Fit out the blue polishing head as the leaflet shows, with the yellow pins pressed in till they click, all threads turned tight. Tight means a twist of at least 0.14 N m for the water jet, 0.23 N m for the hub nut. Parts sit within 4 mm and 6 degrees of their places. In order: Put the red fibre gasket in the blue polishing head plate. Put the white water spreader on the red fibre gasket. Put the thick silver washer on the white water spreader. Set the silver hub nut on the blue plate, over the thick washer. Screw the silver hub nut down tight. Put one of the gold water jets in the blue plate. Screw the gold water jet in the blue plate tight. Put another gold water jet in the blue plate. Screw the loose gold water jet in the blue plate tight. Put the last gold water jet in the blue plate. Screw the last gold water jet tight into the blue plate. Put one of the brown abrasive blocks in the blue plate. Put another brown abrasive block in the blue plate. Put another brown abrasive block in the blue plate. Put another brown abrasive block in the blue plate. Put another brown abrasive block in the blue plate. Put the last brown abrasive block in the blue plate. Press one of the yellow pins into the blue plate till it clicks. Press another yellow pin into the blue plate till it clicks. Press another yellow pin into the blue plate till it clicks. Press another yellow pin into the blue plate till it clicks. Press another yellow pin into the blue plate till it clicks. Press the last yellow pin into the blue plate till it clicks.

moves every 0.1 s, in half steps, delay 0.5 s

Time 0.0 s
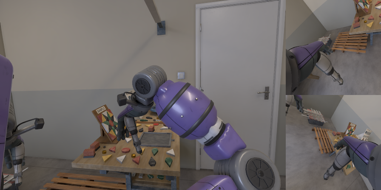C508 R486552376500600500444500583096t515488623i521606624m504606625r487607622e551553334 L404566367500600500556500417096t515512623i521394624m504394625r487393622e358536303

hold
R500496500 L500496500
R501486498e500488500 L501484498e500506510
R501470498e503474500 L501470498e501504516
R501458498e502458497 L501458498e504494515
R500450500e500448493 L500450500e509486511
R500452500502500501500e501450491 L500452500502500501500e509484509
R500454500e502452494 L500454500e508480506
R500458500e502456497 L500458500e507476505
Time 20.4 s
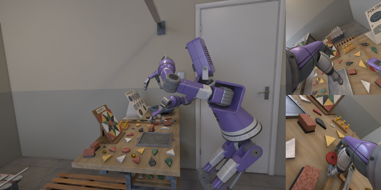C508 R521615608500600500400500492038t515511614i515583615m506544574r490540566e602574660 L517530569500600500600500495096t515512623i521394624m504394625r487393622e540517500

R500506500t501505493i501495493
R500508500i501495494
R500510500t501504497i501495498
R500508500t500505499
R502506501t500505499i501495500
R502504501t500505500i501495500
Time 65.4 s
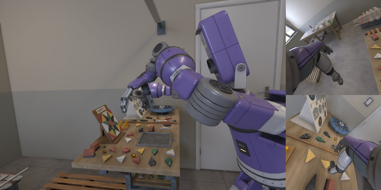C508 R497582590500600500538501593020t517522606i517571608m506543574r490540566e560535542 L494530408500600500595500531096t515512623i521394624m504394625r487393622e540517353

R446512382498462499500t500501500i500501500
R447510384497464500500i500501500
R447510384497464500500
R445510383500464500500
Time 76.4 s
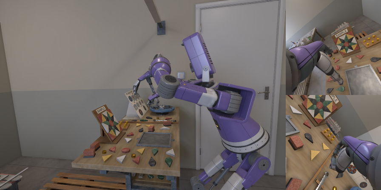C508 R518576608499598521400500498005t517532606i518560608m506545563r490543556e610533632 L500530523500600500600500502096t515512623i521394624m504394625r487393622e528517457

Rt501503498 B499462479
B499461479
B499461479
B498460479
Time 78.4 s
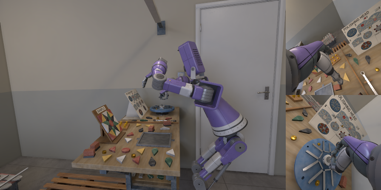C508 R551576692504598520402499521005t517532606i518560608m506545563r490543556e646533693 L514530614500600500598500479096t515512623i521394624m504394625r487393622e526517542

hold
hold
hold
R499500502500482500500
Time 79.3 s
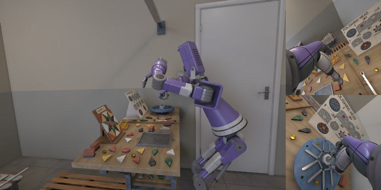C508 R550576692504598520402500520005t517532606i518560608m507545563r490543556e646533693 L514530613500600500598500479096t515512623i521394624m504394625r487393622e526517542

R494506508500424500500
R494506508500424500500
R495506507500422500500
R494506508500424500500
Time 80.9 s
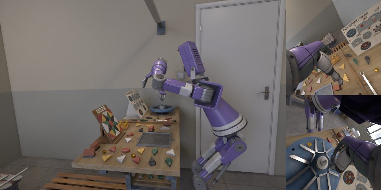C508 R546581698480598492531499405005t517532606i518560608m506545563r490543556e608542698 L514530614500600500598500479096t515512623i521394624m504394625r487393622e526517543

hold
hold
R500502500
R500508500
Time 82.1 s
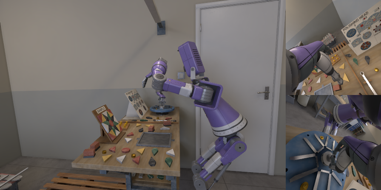C508 R545591699483598488556500417005t518532606i518560608m506545563r490543556e602544696 L514530614500600500598500479096t515512623i521394624m504394625r487393622e526517543

hold
hold
hold
hold
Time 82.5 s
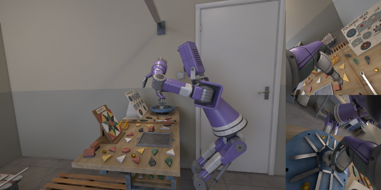C508 R545593699483598488556500417005t518532606i518560607m506545563r490543556e602545696 L514530614500600500598500479096t515512623i521394624m504394625r487393622e526517543

hold
R498500499505500493500
R498500499509500487500
R498500499513500482500
R498500499514500480500e475490494
R498500499513500482500
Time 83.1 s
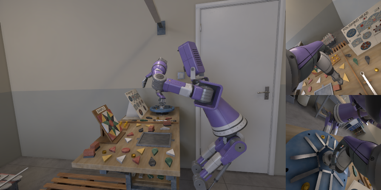C508 R545593699483598488556500417005t518532606i518560608m506545563r490543556e602545696 L514530614500600500598500479096t515512623i521394624m504394625r487393622e526517543

R498500499508500489500e483488496
R498500499505500493500
hold
R500500500
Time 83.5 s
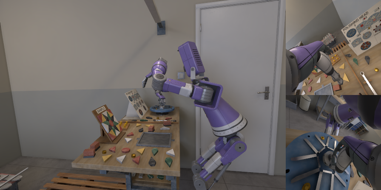C508 R545593699494600496556500417005t518532606i518560608m506545563r490543556e598544695 L514530614500600500598500479096t515512623i521394624m504394625r487393622e526517543

hold
R500500500500506500500t500504498
R500500500500544500500t500506498i501493497
R499500502500584500500
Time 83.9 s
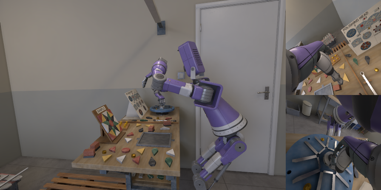C508 R545593699500600500556500417005t518532606i518560608m506545563r490543556e596542695 L514530614500600500598500479096t515512623i521394624m504394625r487393622e526517543

R499502502499606502500
R499502502499608502500t501506497
R500502503500610500500
R500502503500610500500
R500502503499608502500
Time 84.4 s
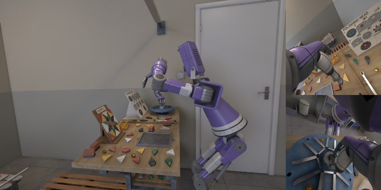C508 R545593699500600501538500408005t518532607i518560608m506545563r490543556e601543696 L514530613500600500598500479096t515512623i521394624m504394625r487393622e526517542

R502502501499608502500
R502502501499604502500e587488488
R502502501500600500500
R503502500500596500500e555494488
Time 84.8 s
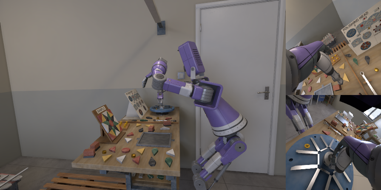C508 R545593700501600501462501407005t518532607i518560608m506545563r490543556e621541698 L514530614500600500598500479096t515512623i521394624m504394625r487393622e526517542

R503502500500590500500
R503502500500586500500
R501502498502584501500
R501502498502588501500
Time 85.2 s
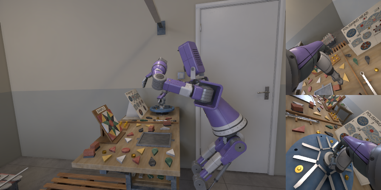C508 R545593700501600500408500460005t518532606i518560608m506545563r490543556e638538696 L514530614500600500598500479096t515512623i521394624m504394625r487393622e526517543

R501502498502594501500
R501502498501602498500
R501502498501608498500
R501502498501610498500
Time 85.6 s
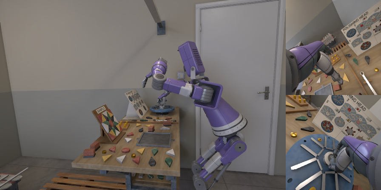C508 R545593700501600499403501523005t518532606i518560608m507545563r490543556e643537695 L514530614500600500598500479096t515512623i521394624m504394625r487393622e526517543

R501502498501610498500
R500502497501606498500
R500502497502574497500e424508500
R500502497502532497500
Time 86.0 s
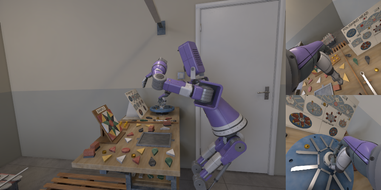C508 R546593700500600499440501580005t518532606i518560608m506545563r490543556e633539697 L514530614500600500598500479096t515512623i521394624m504394625r487393622e526517543

hold
hold
R500502500t500505498
Rt500502499i501497498
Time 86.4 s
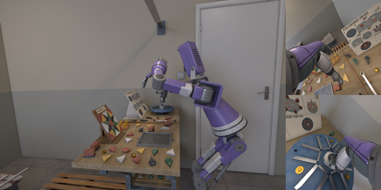C508 R546593700499600499512501599005t518533606i518560608m506545563r490543556e614543698 L514530614500600500598500479096t515512623i521394624m504394625r487393622e526517543

R500502500500498500500t500499500i500501500
R500502500500490500500
R499500502500454500500t500498500i499502500
R499500502500416500500t500497500i500502500
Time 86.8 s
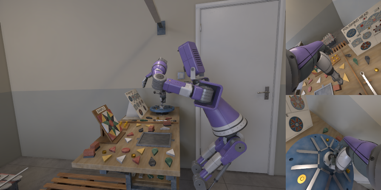C508 R546593700500600500518500598005t518533606i518560608m506545563r490543556e613542698 L514530614500600500598500479096t515512623i521394624m504394625r487393622e526517543

R500500503500396500500t500495501i500505500m500500501
R500500503500392500500t499496500m500499505r500498504
R499498502499390502500i499503500m500498507r500497507
R499498502500390503500m500499507r500497507
R499498502500398503500m500500505r500499505
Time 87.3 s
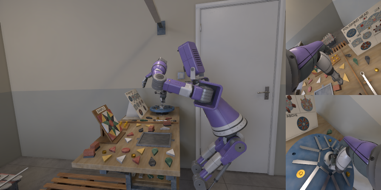C508 R546593700500600499487501599008t518530606i518563608m506545563r490543556e621542698 L514530614500600500598500479096t515512623i521394624m504394625r487393622e526517543

R499500502499410502500m500501504r500500503
R497498500499412502500
R496498502499414502500r500500501
R498498503499414502500r500500501
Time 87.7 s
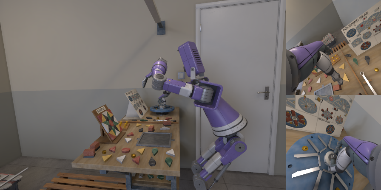C508 R546593700501600500421501561013t517526606i517567608m506543570r490540562e640538696 L514530614500600500598500479096t515512623i521394624m504394625r487393622e526517543

R497500500499408502500
R497500498500404500500
R498500496500398500500
R498500496500394500500
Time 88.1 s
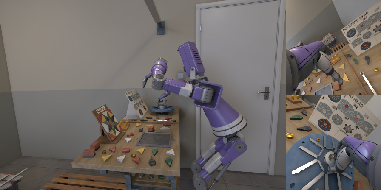C508 R545593700501600500400501502014t517526606i517567608m506544574r490540565e643537695 L514530614500600500598500479096t515512623i521394624m504394625r487393622e526517543

R500500497500392500500e404516511
R500500497500394500500
R500500497500424500500
R501502498501468498500
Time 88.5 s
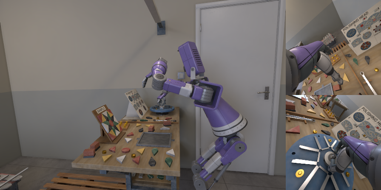C508 R545593700501600500421501438014t517526606i517567608m506544574r490540566e632540697 L514530614500600500598500479096t515512623i521394624m504394625r487393622e526517543

hold
hold
Rt500501501i500498500
R497500500500502500500t501505501i501495500
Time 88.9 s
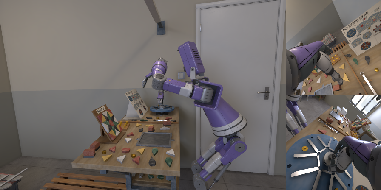C508 R545593699499600499479499402014t517526606i517567608m506544574r490540566e614542698 L514530614500600500598500479096t515512623i521394624m504394625r487393622e526517543

Ri501495500
R500500500500502500500t500504500i501495500
R500502500500502500500i501495500
R500502500500510500500t499497500i500495500
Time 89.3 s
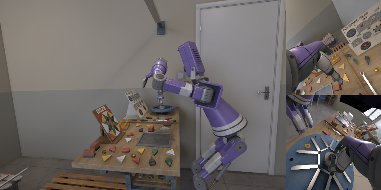C508 R545593699500600500482500402014t517527606i517567608m506544574r490540566e613543698 L514530614500600500598500479096t515512623i521394624m504394625r487393622e526517543

R502500501500546500500t500498499i500499499
R500500503500584500500t501504497i501496497m500500499r500500499
R502500504500602500500t501509496i501492495m500500497r500500497
R502500504500608500500t501511495i502489494
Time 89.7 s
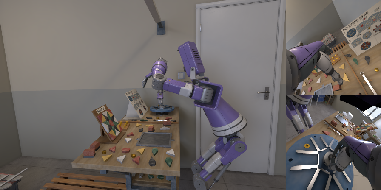C508 R545593699500600500480500402006t517531607i518561608m507544574r490540566e613543698 L514530614500600500598500479096t515512623i521394624m504394625r487393622e526517543

R503500502499606502500m500500497r500500497e588484486
R504500501499602502500t500511495i502487493m500500497r500500497
R503500500499596502500i502487493m500500497
R503500500500592500500t500510495m500500497r500500497e539494490
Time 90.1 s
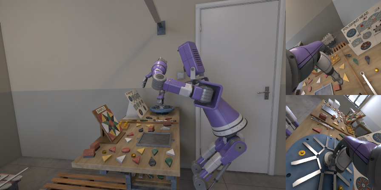C508 R545593700501600500437501423006t518531606i518560608m507544573r490540565e626541698 L514530614500600500598500479096t515512623i521394624m504394625r487393622e526517543

R502502497500588500500m500500497
R502502497500590500500m500500497r500501497
R502502497500590500500
R502502497500598500500m500500497r500501498
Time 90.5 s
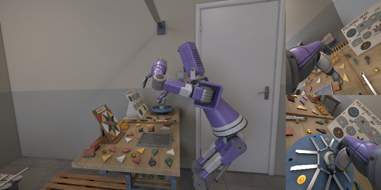C508 R545593700501600500403501477005t518532606i518560608m507544569r490540561e639538696 L514530614500600500598500479096t515512623i521394624m504394625r487393622e526517543

R502502497500606500500
R501502496502608501500
R500502497502608501500m500501499r500502499
R500502497500608500500
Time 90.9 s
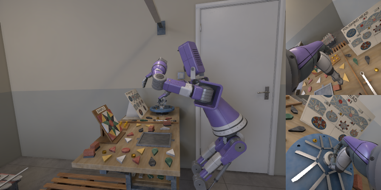C508 R546593700501600500411501546005t518532606i518560608m507544565r490541558e642537695 L514530614500600500598500479096t515512623i521394624m504394625r487393622e526517543

R500502497501604498500
R500502497501570498500
R498500499501530498500
hold
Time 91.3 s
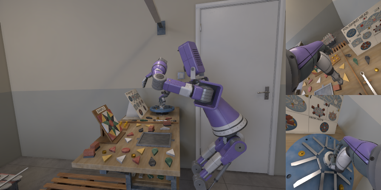C508 R546593700499600499468500595005t518532606i518560608m507544563r490542556e627540698 L514530614500600500598500479096t515512623i521394624m504394625r487393622e526517543

hold
Rt499508497i502489494
Rt500503499i501495498
R497502500500498500500t500499500i500501500
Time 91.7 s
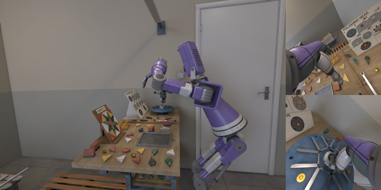C508 R546593700499600500518500598005t518532606i518560608m507545562r490543556e614544698 L514530614500600500598500479096t515512623i521394624m504394625r487393622e526517543

R498502499500490500500
R499502502500454500500t500498500i500502500
R499500502500416500500t500497501i499502500
R502500501500398500500t500494500i499506499m500500501r500499501
R502500501500392500500m500499506r500498505
R499500502500390500500t499498500r500497506e595480484 Le500498500
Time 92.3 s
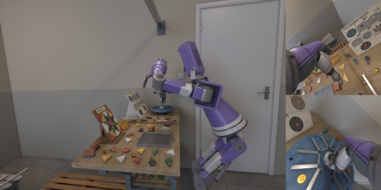C508 R546593700500600500516500599006t518532606i518561609m507545562r490543556e614544698 L514530614500600500598500479096t515512623i521394624m504394625r487393622e526517543

R499500502499392502500t499501500i500501500m500500506r500498506
R499498502499398502500i500499500m500500506r500499505
R500498503499406502500i500499500r500500504
R497498500499412502500m500500503
